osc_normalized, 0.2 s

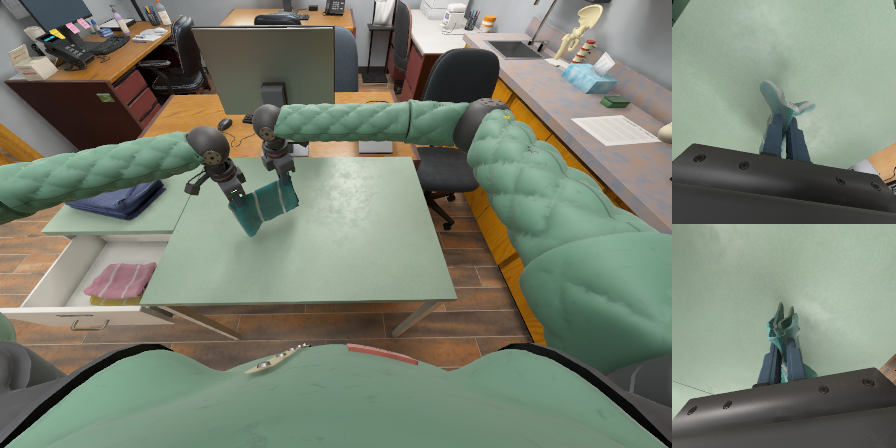R 686 177 986, 6 4 -100, -80 -60 -7, 9. L 590 304 987, 6 4 -100, 79 60 7, 7. Base. Head 0 54. Camera 137 5 1514, 58 0 -82, 0 -100 0

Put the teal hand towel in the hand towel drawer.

[-0.124, 0.145, -0.005, 0.011, -0.018, -0.163, 0.92, -0.040, 0.208, -0.002, 0.009, -0.026, -0.165, 0.93, 0.000, 0.000, 0.000, 0.000, 0.000]
